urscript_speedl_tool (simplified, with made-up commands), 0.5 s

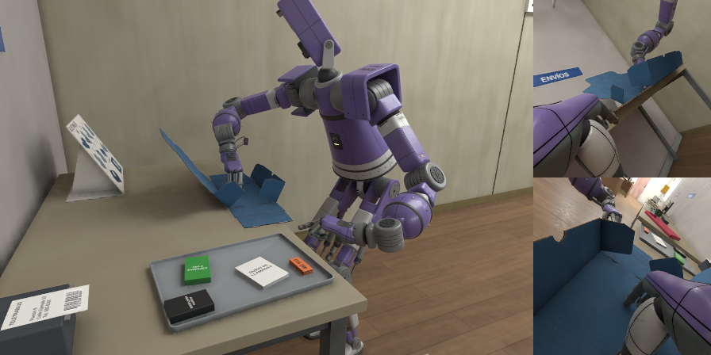R -116 414 1245, 0 100 -1, 30 -1 -95, 58, tips 15 -4 124, 14 95 126, 6 43 74, -10 40 65. L 137 480 944, -58 74 33, 65 67 -36, 72, tips 15 12 123, 15 -105 124, 6 -44 75, -10 -41 66. Base. Camera 1230, 0 29 96, 100 1 0

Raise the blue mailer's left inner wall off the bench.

right: speedl(in_tool([0.000, 0.000, 0.000, 0.00, 0.00, 0.00]), a=5)
right: rq_move(105)
right: set_thumb([0.000, 0.000, 0.000])
right: set_index([0.000, 0.000, 0.000])
right: set_middle([0.000, 0.000, 0.000])
right: set_ring([0.000, 0.000, 0.000])
left: speedl(in_tool([0.011, -0.098, 0.015, -0.01, 0.06, 0.06]), a=5)
left: rq_move(64)
left: set_thumb([0.000, 0.000, 0.000])
left: set_index([0.000, 0.000, 0.000])
left: set_middle([0.000, 0.000, 0.000])
left: set_ring([0.000, 0.000, 0.000])
set_base([0.000, 0.000, 0.000])
